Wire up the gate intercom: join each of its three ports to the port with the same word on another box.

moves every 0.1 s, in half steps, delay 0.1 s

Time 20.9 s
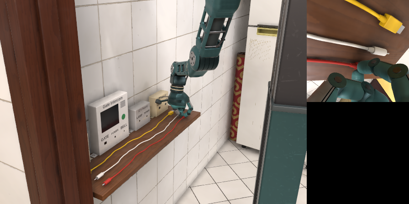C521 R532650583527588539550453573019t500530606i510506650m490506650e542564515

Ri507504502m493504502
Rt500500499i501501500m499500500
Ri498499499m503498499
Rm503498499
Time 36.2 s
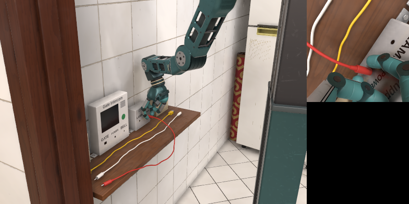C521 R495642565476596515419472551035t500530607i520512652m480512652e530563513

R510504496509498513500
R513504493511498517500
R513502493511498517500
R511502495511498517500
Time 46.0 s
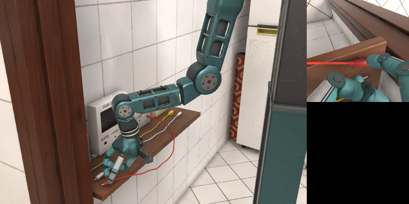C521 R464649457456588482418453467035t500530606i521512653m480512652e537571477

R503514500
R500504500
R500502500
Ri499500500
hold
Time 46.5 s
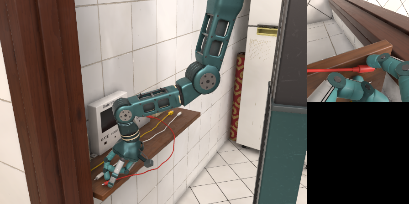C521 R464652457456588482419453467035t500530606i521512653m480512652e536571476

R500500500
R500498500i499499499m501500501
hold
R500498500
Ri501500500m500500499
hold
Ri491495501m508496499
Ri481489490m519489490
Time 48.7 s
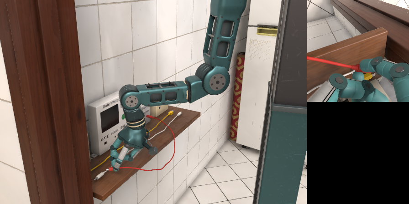C521 R468640462453587485417451474019t500530607i511506649m490506649e544572479

R516450529500536511500
R516452529498536510500
R516456537498536510500
R515460546500536508500
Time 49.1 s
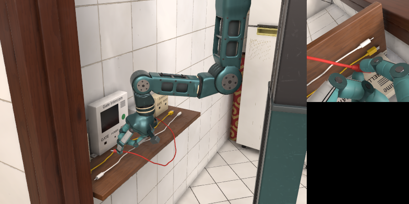C521 R472629469444583498417444498020t500530606i511506649m490506649e554573481

R516468559501536507500
R517478571500536506500
R516486581501536504500
R514490585501536501500
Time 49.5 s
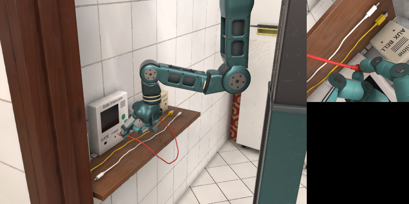C521 R476623484442580514422440520019t500530607i511506649m490506649e561572481

R510502584500532500500
R507514578500526497500
R501526568497518494500
R495536559495512491500
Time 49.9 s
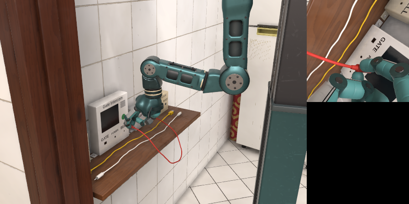C521 R478624502447581526428441537019t500530606i511506649m490506649e561572479

R493540551496510490500
R491540546496508490500
R495534538497506491500
R496524525497504494500
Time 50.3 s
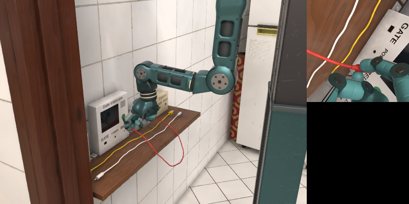C521 R477633513455585526427448544020t500530606i511506649m490506649e552573481

R498512513
hold
hold
hold
hold
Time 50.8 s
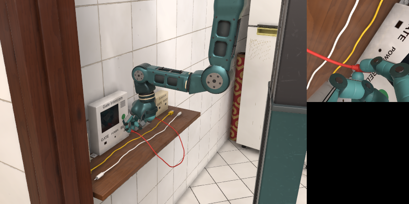C521 R476635516457586526427449545019t500530606i511506649m490506649e549572482

hold
R490508495499500496500
R482520490496500490500
R474528486493500487500
R469530485492498488500
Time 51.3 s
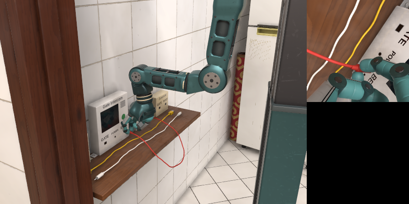C521 R475637514460588525425453546020t500530606i511506649m490506649e545572483

R472522493495500491500
R477510502
R481502506499500499500
R486500508
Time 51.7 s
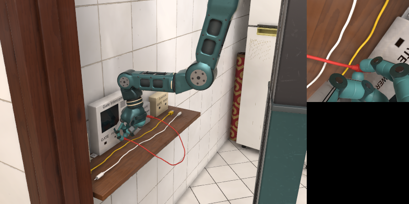C521 R469642513465591522422459547019t500530607i511506649m490506649e536571486

R486498508
R488500508
R491498505
R493498504
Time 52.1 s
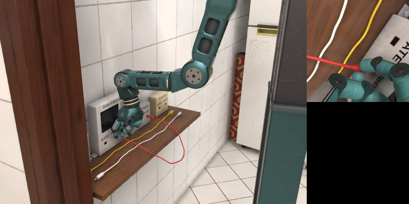C521 R466642514466592521421460548019t500530606i511506649m489506649e533570488

hold
hold
R490498507
R486498508500500500500
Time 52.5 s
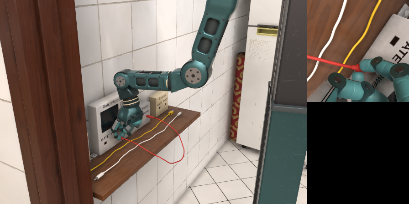C521 R466642514466592521421460548019t500530606i511506649m489506649e532570488

R486498508
R486498508
R486498508
hold
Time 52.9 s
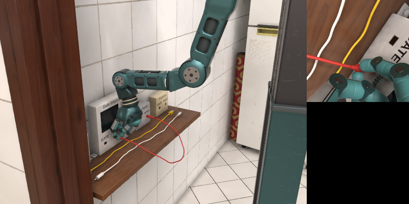C521 R466642515467592520421461548019t500530606i511506649m490506649e531569489

hold
hold
hold
R488498508
hold
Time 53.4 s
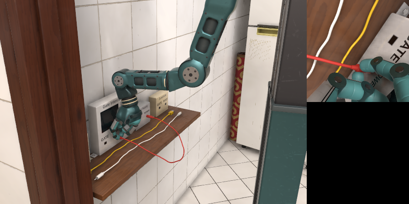C521 R465642515467592520421461548020t500530606i511506649m489506649e530569489

R487498507
hold
R491498505
hold
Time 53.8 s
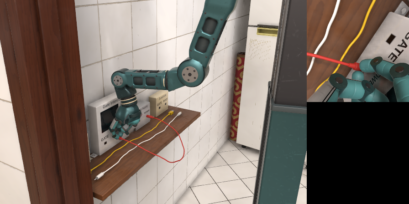C521 R464642515467592520421461548019t500530606i510506649m490506649e530569489

hold
hold
Rt500498496
Rt500497497
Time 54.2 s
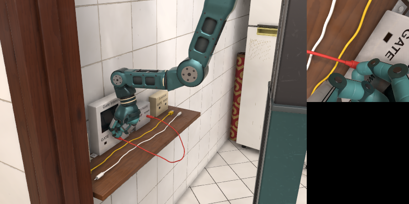C521 R464642516466592521421460548011t500530606i506503646m495503645e530569489

R500502500t500499498
R501500499t500501503
R503498497t500502503
Rt500501501
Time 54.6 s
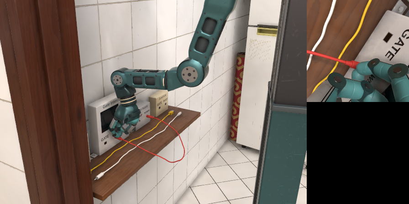C521 R464641516466592521422460548011t500528605i506503646m495503645e530569489

Rt500500499
R501500499t500500499
hold
Rt500500501i515508507m485509508
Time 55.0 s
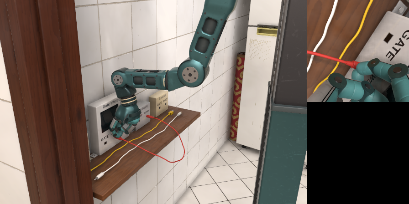C521 R464641515466592521421460548011t500529605i506503646m495503645e530569489

Rm485509507
Rt500500502
Ri507504502
hold
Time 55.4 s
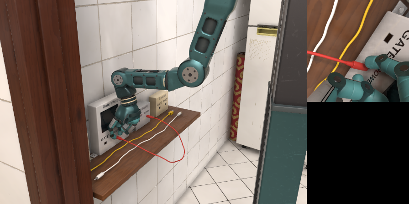C521 R464641515466592521421460548032t500529606i519511652m482511652e530569489

hold
Ri502501501
hold
Ri503502501
hold
Ri502501500
hold
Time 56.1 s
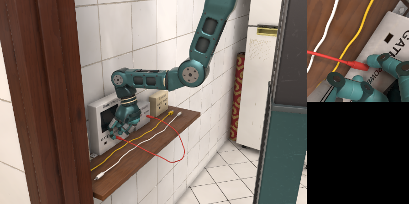C521 R464641515466592521421460548034t500529607i521512653m480511652e530569489

Ri500500499
R501502499501500501500
R506504497504500504500
R511508495504500507500i500500501
R517512492505500511500
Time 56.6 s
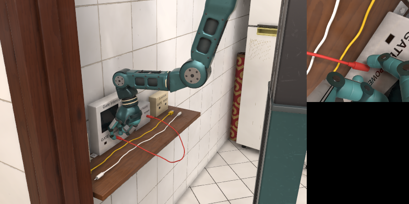C521 R465642515464591522422458547034t500529607i521512652m480511652e532570488

R517512492505500511500
R514510492505500509500
R507506496
R503504497501500501500
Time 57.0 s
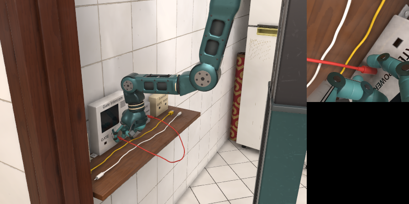C521 R468644513458587526426451545034t500529607i521512653m480511652e539571485

R500500500
hold
hold
Ri486492497m514492497
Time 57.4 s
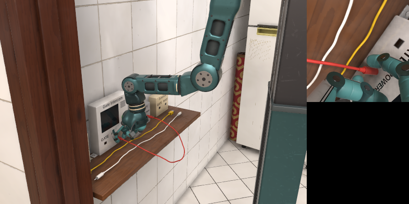C521 R468644513457587526426450545034t500529607i521512653m480511652e540572485

Ri480488489m519489490
Ri480488488m519489489
Ri481489486m518489487
Ri481489485m518489485
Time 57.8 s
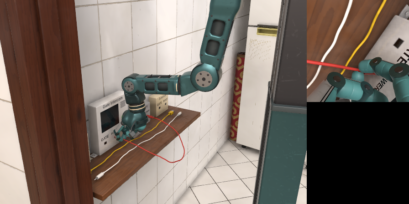C521 R468644513457587526426450545016t500529607i509505648m492505648e540572485

hold
Rt500500499
Rt500500498
Ri482490486
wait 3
R499500501
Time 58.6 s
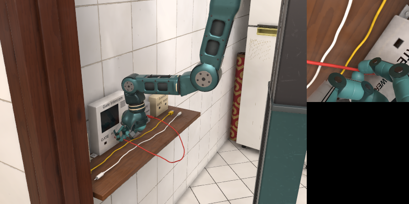C521 R468644513457587526426450545015t500529605i508505648m492505647e540572485

R493498504
R490496507
R484496509
R481496512
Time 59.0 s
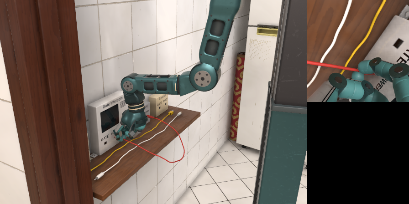C521 R468644513458587525425451545015t500529605i508505647m492505647e539571485

R477494513
R474492516
R471492519
R470492520t500500501
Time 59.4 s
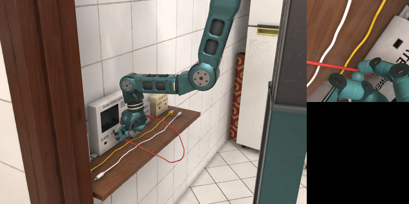C521 R467644513459588525424452545015t500529605i508505647m492504646e538571486

hold
hold
R477494513
R486496508
R493498504
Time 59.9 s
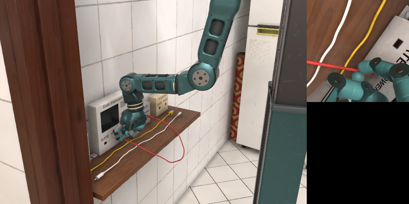C521 R467644513459588525424452545015t500529606i508505647m492505646e538571486

R500500500
R500500500
R500500500t500500499
hold
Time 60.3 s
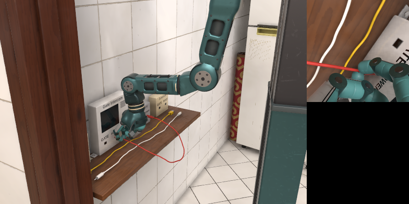C521 R467644513458587526426450545015t500529606i508505647m492505646e540571485

Rt500500501
Ri499500498m501500498
Ri510506498m490506498
hold
Ri510506498m490506498
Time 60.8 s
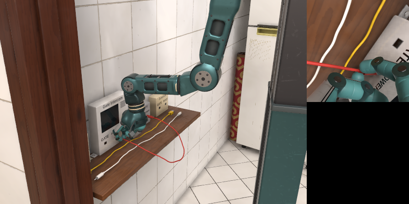C521 R468644513457587526426450545021t500529607i512507645m488507645e540571485

Ri510506504m489506504
Rt500500499i505503506m496503506
Rt500500498i499500504m501500504
Ri498499504m502499504
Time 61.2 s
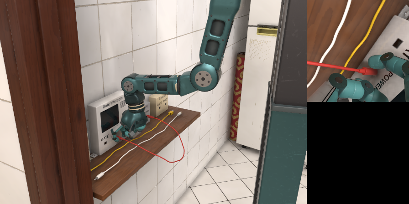C521 R467644513457587526426450545038t500529606i523513649m478513649e540571485

Rm501499503
Rt500500501
hold
hold
R509488495t500500501
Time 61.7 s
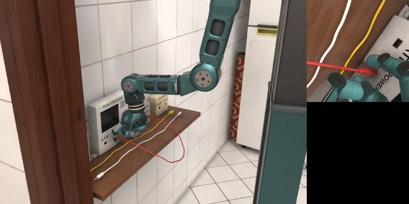C521 R467644513457587526426450545035t500529606i521512652m479512652e540571485

R516476488
R518468469500492500500
R514466451500484500500
R501476434500476497500
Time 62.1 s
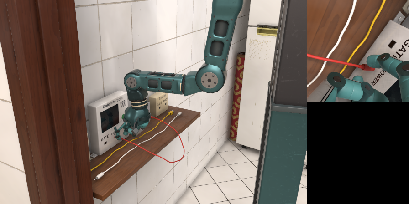C521 R471639508456587524424450542035t500529607i521512652m479512652e544572483

R488490420499468496500
R482496416499464496500
R480498417500464497500
R474498420499464499500
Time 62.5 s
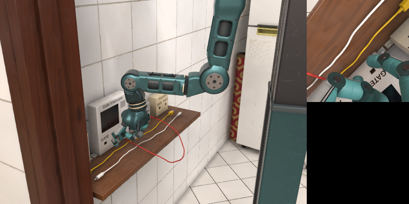C521 R468636491454588514415452522035t500529607i521512652m479512652e545572481

R464500427497466497500
R445508439499466496500
R428514452499466496500
R425516466497470497500
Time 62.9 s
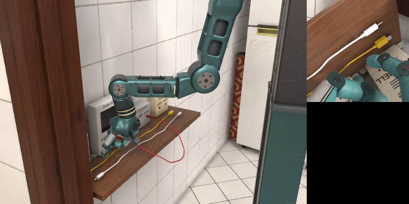C521 R458637475454589501411454499035t500529607i521512652m479512652e536571479

R433516475497474497500
R450512484499482499500
R466506490500488500500
R485502495
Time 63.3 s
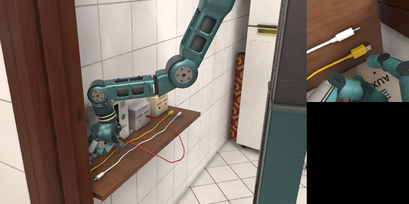C521 R445641470457590492412456485035t500529607i521512652m479512652e520566478

hold
hold
R500500500
Ri503502500m497502500
hold
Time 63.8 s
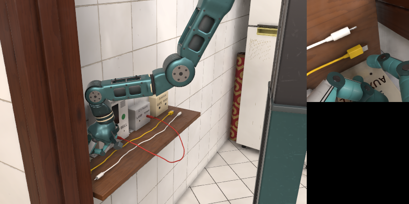C521 R444641470457590492412456483035t500529607i521512652m479512652e517565477

hold
hold
hold
hold
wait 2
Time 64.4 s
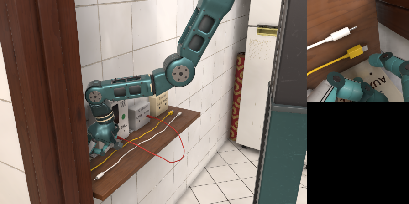C521 R444641470457590492412456483039t500529607i524514652m476514652e517565477

hold
hold
R501512499500496500500
R503526500500492500500
R503536500500490500500
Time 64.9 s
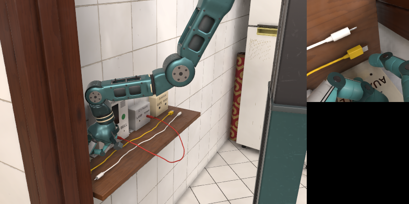C521 R444642469457590491412456482039t500529607i524514652m476514652e517565477

R501538499499492499500
R500532500
R497524503
hold
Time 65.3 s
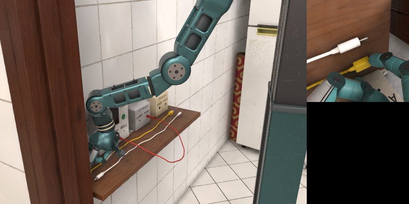C521 R444649469458590489413456478039t500529607i524514652m476514652e513563477

R500502500
R500500500m500500501
hold
Ri491495500m509495500
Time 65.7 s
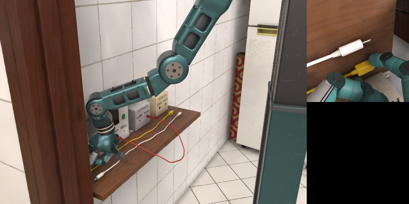C521 R444651470458590489413456478039t500529607i524514652m476514653e512562477

Ri483490494m518490493
Ri481489491m520488490
Ri480488488m520488488
Ri480489487m519489487
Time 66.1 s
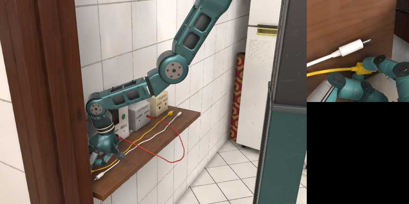C521 R444651470458590489413456478025t500529607i515509650m487508650e512562477

Rm519489487
hold
hold
hold
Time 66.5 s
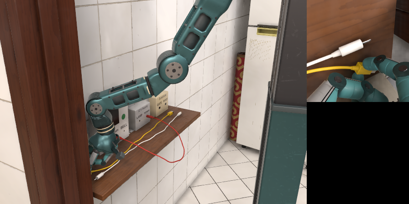C521 R444651470458590489413456478023t500529607i515509650m488507649e512562477

hold
R505488506
R512472510
R524458514500506503500
R535446514501514507500
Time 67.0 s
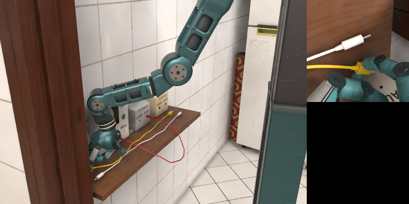C521 R446647471458590489413456478024t500529607i515509650m488507648e515564478

R545444507501522510500
R550446500500530511500
R550450497498534513500
R547454500498534513500
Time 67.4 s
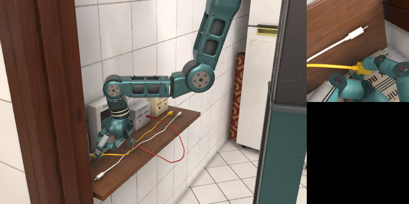C521 R455635473450586498414450494023t500529607i515509650m488507648e532570479

R545460510500534511500
R542466521501534510500
R540474534501534507500
R535482546501534504500
